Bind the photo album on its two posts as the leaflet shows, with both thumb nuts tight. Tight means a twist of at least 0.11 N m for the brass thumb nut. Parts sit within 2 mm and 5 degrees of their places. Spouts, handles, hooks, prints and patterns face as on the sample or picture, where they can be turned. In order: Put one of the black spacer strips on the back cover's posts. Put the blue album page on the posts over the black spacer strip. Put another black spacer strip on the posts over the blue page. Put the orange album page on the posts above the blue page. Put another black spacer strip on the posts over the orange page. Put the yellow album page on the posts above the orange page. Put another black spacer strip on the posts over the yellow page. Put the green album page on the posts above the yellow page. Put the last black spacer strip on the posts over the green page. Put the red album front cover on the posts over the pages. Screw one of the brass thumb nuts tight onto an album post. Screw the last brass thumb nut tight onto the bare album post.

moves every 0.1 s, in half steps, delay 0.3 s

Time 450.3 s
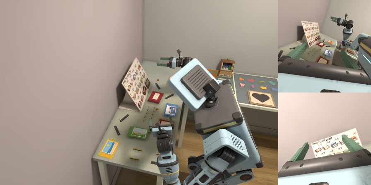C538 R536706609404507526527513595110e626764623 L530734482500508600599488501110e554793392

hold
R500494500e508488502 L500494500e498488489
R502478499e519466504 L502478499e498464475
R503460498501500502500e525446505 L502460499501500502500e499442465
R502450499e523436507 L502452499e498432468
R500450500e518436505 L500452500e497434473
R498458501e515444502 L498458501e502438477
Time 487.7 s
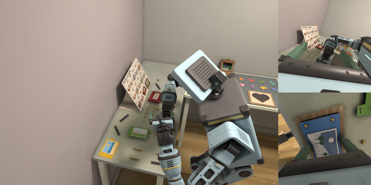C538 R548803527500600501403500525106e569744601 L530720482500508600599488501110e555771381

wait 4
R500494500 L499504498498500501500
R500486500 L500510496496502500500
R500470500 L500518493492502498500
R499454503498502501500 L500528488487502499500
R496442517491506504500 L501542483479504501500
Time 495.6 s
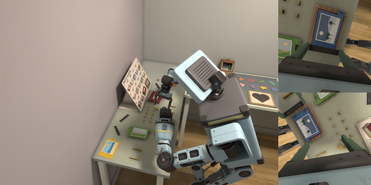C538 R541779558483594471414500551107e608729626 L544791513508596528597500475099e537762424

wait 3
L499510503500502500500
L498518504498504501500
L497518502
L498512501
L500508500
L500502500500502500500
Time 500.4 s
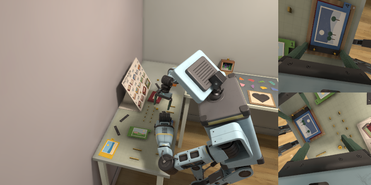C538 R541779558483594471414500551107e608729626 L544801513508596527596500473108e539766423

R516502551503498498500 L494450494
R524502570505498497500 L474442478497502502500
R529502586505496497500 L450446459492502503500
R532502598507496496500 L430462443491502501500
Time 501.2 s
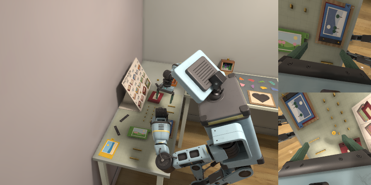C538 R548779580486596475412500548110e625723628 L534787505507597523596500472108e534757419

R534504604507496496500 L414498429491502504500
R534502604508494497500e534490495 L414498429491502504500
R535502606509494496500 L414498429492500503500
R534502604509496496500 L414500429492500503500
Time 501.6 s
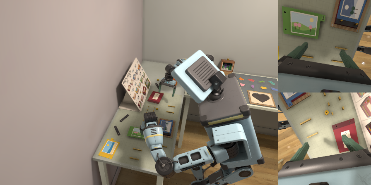C538 R556780605490597480411500545110e639716627 L513785487505598516595500470108e532750406

R535504603507496496500 L413498427492502505500
R534504604507496496500 L414498429492502505500
R535504606509496496500 L413498427491502504500
R534502604509496496500 L415500431492502503500
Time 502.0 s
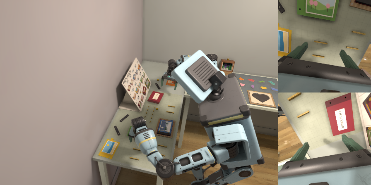C538 R564781628493599485409500541110e644715626 L494785472504599510595500469108e531745401

R534502604508496497500 L420498435492502503500
R534504604508496497500 L430498443493502504500
R533506603509496496500 L442498454493500504500
R533514600509496496500 L461500468
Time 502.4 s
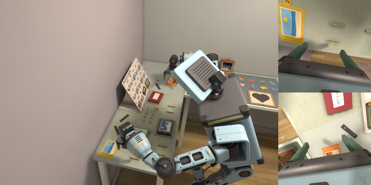C538 R571781651496599491408500538110e643715626 L475785456502600505595500468108e529739402

R532524594508496497500 L475500480
R523536573508496497500 L486500490498502501500
R515542550508496497500 L491498494
R506538525
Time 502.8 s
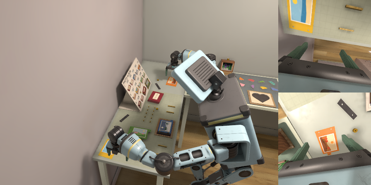C538 R578784673499600496407500535110e637717627 L465785447501600501595500467108e528736404

R501528509
R498518501
R500508500
hold
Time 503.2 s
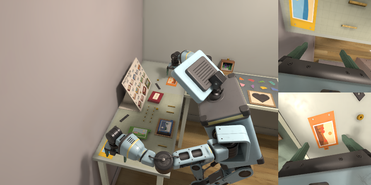C538 R581792683500600499406500533110e633720628 L463784446500600500594500466108e528735405

R500500500
hold
hold
hold
hold
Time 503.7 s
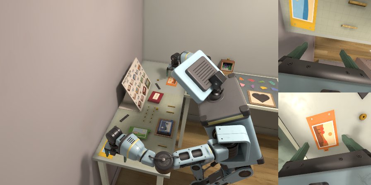C538 R581793683500600500406500533110e633721628 L463784446500600500594500467108e528735405

hold
R498510497
R495524492500498500500
R491536487
R491542487502496499500
R495536492
R498528497
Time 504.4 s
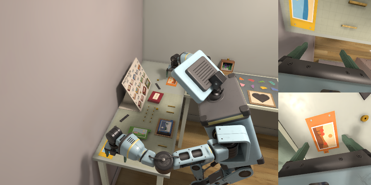C538 R580798681500600500406500533110e632721628 L463784446500600500594500467108e528735405

R500520500
R500514500
R500508500
hold
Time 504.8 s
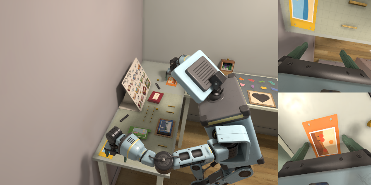C538 R580804680500600500405500531110e631723628 L463784446500600500594500467108e528735405

hold
R498506501500500500486
hold
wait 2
R500504500
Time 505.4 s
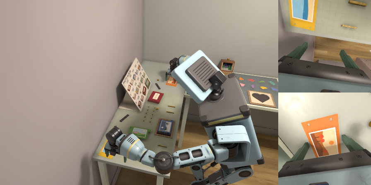C538 R580805680501600500405501532105e630724628 L463784446500600500594500467108e528735405

R500500500
R500494500
R500486500 L500500500
R500486500
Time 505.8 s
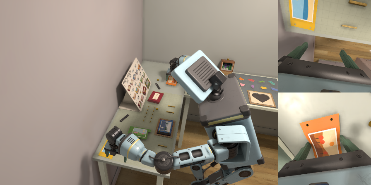C538 R580805680501600500405501532096e630723628 L463784446500600500594500467108e528735405

hold
hold
hold
hold
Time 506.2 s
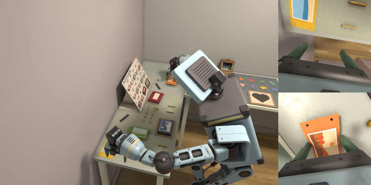C538 R580802680501600500405500531096e631723628 L463784446500600500594500467108e528735405

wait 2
R500492500
R501480497
R497466488
R493456471
R488456444498498501500
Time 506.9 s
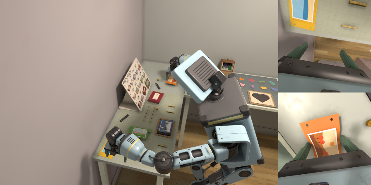C538 R580801680501600500405501532096e631722628 L463784446500600500594500467108e528735405

R483464418
R480476401
R477486394500498500500
R477492389
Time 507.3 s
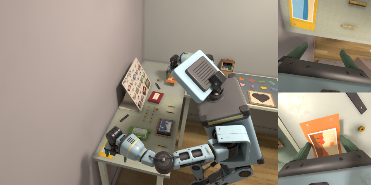C538 R577791669500600500405500531096e639716627 L463784446500600500594500467108e528735405

R477496389e512496497
R478496391
R476496392
R478494391500498500500
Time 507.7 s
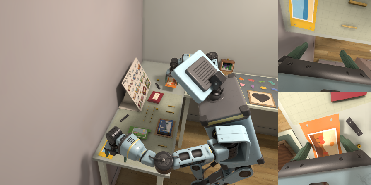C538 R572789645500600501405500530096e644712625 L463785446500600500594500467108e528735405

R477494389
R478496391
R476496392497498499500
R475496390
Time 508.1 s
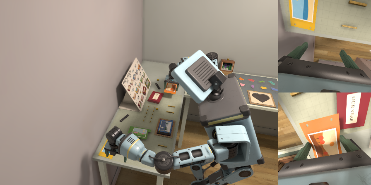C538 R568788621500600501404499529096e643713626 L463784446500600500594500467108e528735405

R477496389500498500500
R478494391
R476494392
R476496392e411550495
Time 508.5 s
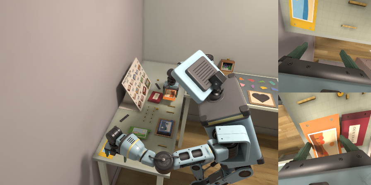C538 R563787597500600501404500528096e633719628 L463784446500600500594500467108e528735405

R477496389498498501500
R475494390
R478496391
R478496391500498500500
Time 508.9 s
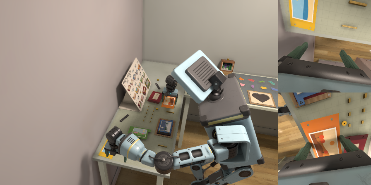C538 R558785573499600501404499527096e614730627 L463785446500600500594500467108e528735405

R478498391
R477506394e392536431
R479514400e404520431
R482530419500498500500e429510445
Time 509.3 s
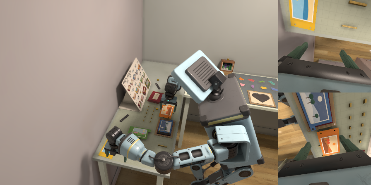C538 R553784549499600501403499526096e589742616 L463784446500600500594500467108e528735405

R488542444e458514460
R494538473
R499528491
R501518497
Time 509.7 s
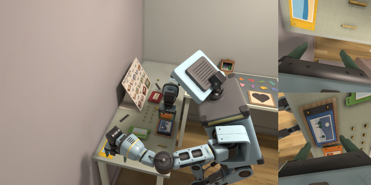C538 R549790532499600502403499525096e573746604 L463784446500600500594500467108e528735405

R500510500
hold
hold
R500502500
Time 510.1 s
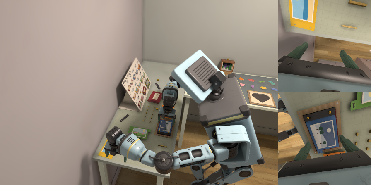C538 R549794530499600501403499525096e573748603 L463784446500600500594500467108e528735405

hold
R500500500
hold
hold
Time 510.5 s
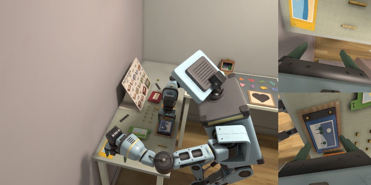C538 R549795530499600501403499525096e573748603 L463784446500600500594500467108e528735405

hold
R492502491
R485504481499502498500
R486508483
R492510488
hold
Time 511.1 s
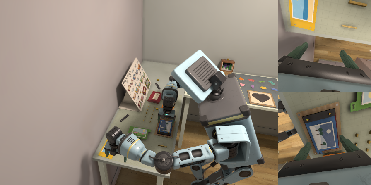C538 R547795528500600501403499526096e571749601 L463784446500600500594500467108e528735405

R499502498
hold
hold
R500504500
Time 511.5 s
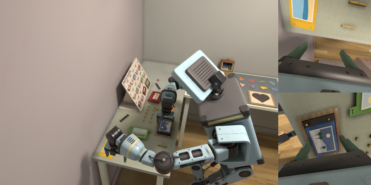C538 R546796527500600501403500526096e570750600 L463784446500600500594500467108e528735405

R500506500
R501508502
R502508499
R502508499
R500508500
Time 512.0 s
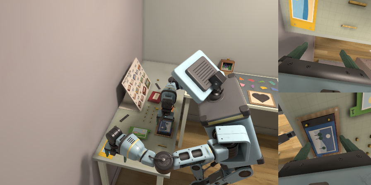C538 R546798527500600501403500526096e571750600 L463784446500600500594500467108e528735405

R498508501
R500506500
R500504500
hold
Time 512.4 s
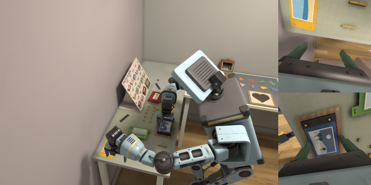C538 R546799527500600501403500526096e571751600 L463784446500600500594500467108e528735405

hold
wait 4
R498496501
R498496504
R498502504
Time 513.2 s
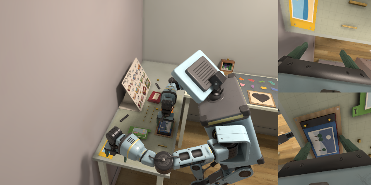C538 R546800527500600501403500526096e571751600 L463784446500600500594500467108e528735405

R498508501
R500512500
R502510499500500500511
R500506500
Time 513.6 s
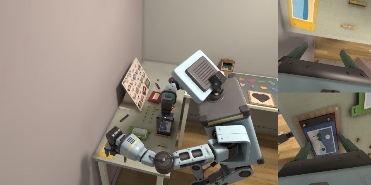C538 R546800527500600501403500526096e571751600 L463784446500600500594500467108e528735405

R500502500
hold
hold
hold
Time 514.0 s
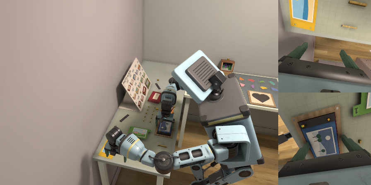C538 R546802527500600501403500526107e572752600 L463784446500600500594500467108e528735405

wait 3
R500494500
R500484500500500500503
R500468500
R500456504
R504446521
R509444547
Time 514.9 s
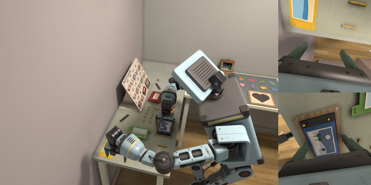C538 R546799527500600501403500526110e572751600 L463784446500600500594500467108e528735405

R513456572
R517472589500502500500
R519486597
R519494600499502498500
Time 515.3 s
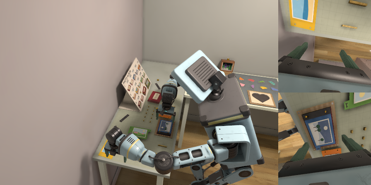C538 R548787537500600501403499526110e576744608 L463784446500600500594500467108e528735405

R518502595
R517512586500502500500
R513526568
R507534545
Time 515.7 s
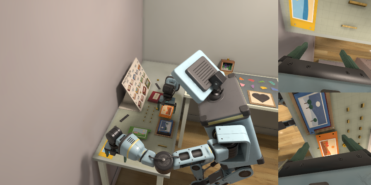C538 R551785558500600500404500527110e596737621 L463784446500600500594500467108e528735405

R504530521
R502522506
R500514500
R500508500
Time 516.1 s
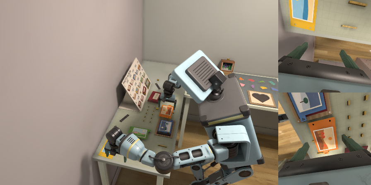C538 R553791569500600500404500528110e607735625 L463784446500600500594500467108e528735405

hold
hold
hold
hold
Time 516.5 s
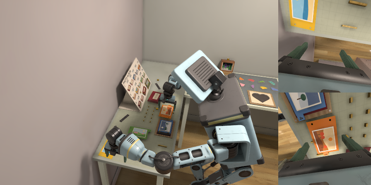C538 R554794569500600500404500528110e607735625 L463784446500600500594500467108e528735405

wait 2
R499514498500502500500e497498499
R498528497
R499532498
R502532499499502498500
R502524499
R500518500
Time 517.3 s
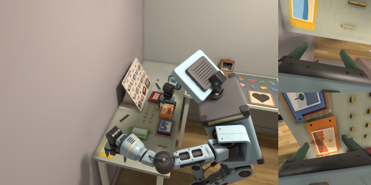C538 R553797568500600500404500529110e607736624 L463784446500600500594500467108e528735405

hold
hold
R500500500
hold
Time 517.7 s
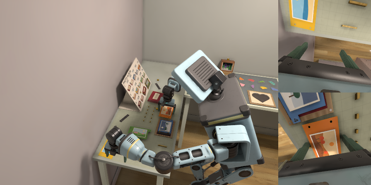C538 R553802568501600500405501530110e606738624 L463784446500600500594500467108e528735405

R500500500500500500486
hold
hold
hold
hold
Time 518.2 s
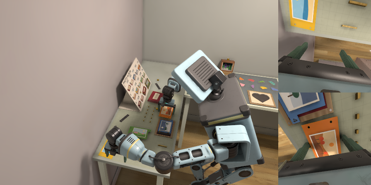C538 R553802568501600500404501530099e606738624 L463784446500600500594500467108e528735405

R500496500
R500492500
R500486500
R500484500
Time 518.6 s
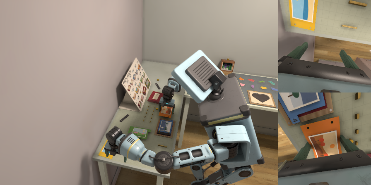C538 R553802568501600500404501530096e606738624 L463784446500600500594500467108e528735405

hold
hold
hold
hold
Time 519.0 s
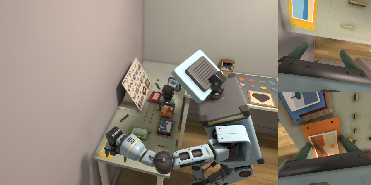C538 R553799568500600499404501530096e607737624 L463784446500600500594500467108e528735405

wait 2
R500492500
R501482497
R499470487500498500500
R496464472
R492462446
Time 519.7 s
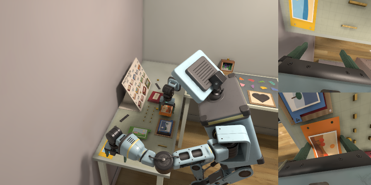C538 R553798568501600500404501530096e606736624 L463784446500600500594500467108e528735405

R491468423500498500500
R487478406e409522458
R487486399500498500500
R487494399503496501500
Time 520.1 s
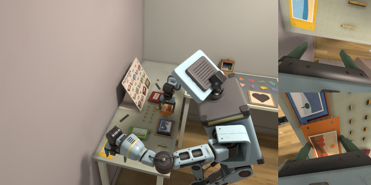C538 R553791562500600500404501529096e601737622 L463784446500600500594500467108e528735405

R487506406
R490522428500498500500
R492532450
R498532475
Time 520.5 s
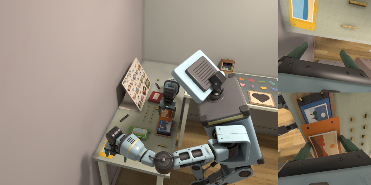C538 R550788538500600501403500526096e576745607 L463784446500600500594500467108e528735405

R500524493
R500514500
R500508500
hold
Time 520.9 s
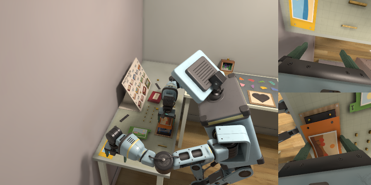C538 R548794529500600501403500526096e572749602 L463784446500600500594500467108e528735405

hold
R500500500
hold
hold
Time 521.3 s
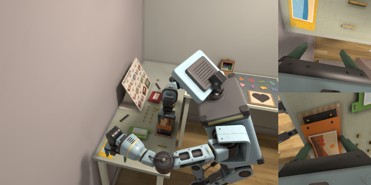C538 R548796529500600500403500526096e572750602 L463784446500600500594500467108e528735405

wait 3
R495502489
R492504479502498499500
R493506481
R495508489
R498508494
hold
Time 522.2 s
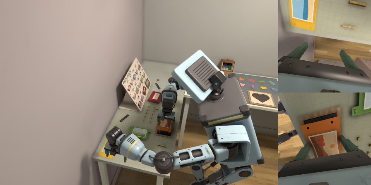C538 R547796526500600501403500525096e570751599 L463785446500600500594500467108e528735405

R500500500
hold
hold
R500502500500502500500
R500506500
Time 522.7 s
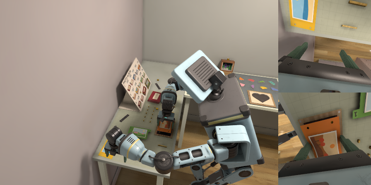C538 R547797525500600501403500525096e569751598 L463784446500600500594500467108e528735405

R500508500
R500508500
R500508500
R500506500
R500506500
